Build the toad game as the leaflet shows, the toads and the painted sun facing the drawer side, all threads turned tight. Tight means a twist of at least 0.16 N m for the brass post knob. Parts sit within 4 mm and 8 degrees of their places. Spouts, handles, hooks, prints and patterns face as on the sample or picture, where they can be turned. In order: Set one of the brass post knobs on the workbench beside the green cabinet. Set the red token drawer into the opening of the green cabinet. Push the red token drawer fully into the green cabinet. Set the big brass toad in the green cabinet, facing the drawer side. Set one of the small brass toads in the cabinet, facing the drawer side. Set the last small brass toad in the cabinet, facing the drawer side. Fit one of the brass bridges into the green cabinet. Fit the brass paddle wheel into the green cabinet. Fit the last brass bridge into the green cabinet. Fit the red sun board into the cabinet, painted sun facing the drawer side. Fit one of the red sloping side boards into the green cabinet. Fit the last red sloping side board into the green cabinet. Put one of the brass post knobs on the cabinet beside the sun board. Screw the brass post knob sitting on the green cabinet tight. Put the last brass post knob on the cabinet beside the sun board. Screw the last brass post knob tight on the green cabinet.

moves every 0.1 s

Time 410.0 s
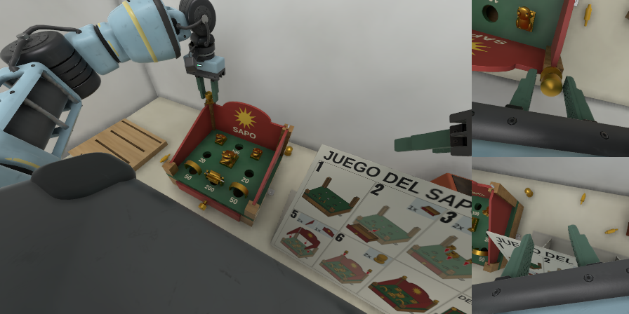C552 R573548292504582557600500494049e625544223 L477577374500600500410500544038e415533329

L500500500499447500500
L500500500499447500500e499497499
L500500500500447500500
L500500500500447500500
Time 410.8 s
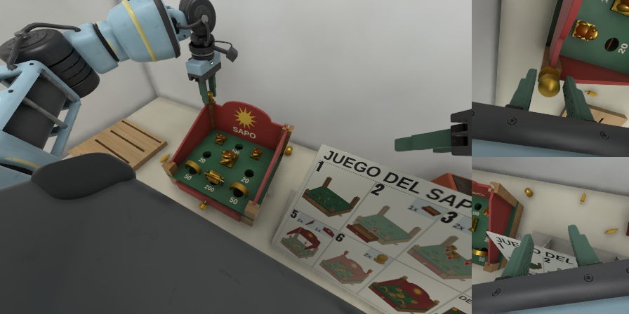C552 R573548292504582557600500494049e625544223 L477577374500600500466500406038e415532329

L500500500500447500500
L500501500499447500500
L500500500499447500500
L500500500500447500500
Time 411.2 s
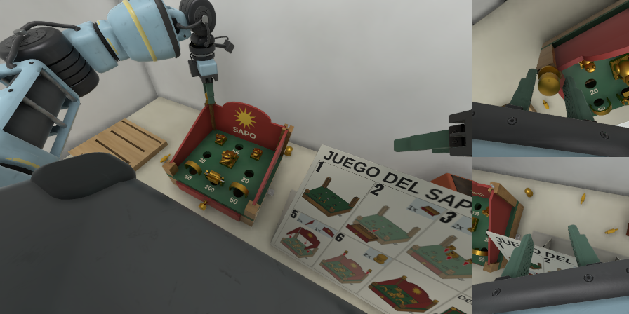C552 R573548292504582557600500494049e625544223 L477577374500600499543499410038e415531329

L500500500500447500500
L500500500500447500500e499495499
L500500500500447500500
L500499500500447500500
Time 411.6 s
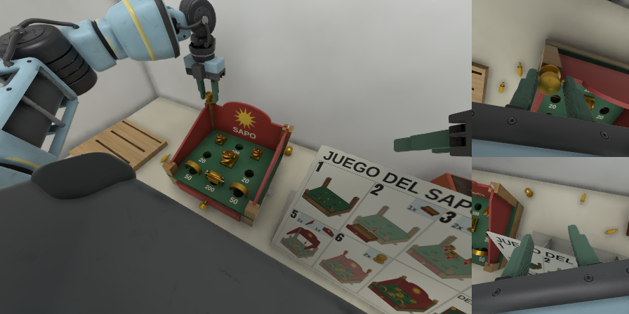C552 R573549292504582557600500494049e625544223 L477577374501600500595499468038e415530329

L500500500499447500500
L500500500499447500500
L500500500500447500500
L500500500500447500500
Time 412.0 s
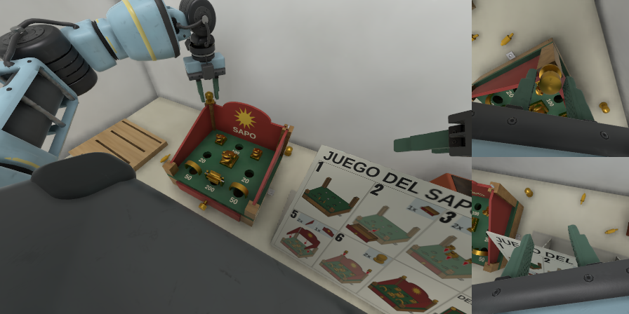C552 R573549292504582557600500494049e625544223 L477577374501600500589500545038e415531329

L500500500500448500500e500496500
L500500500499447500500
L500500500499447500500
L500500500500447500500
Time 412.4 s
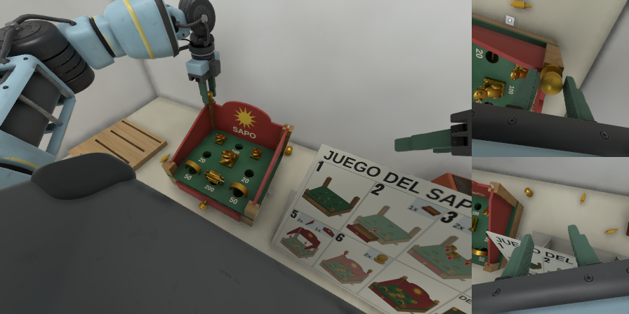C552 R573548292504582557600500494049e625543223 L477577374501600500531500595038e414529329

L500500500500450501500
L500500500499465500500e501496500
L500500500500482500486
L500500500500494500500
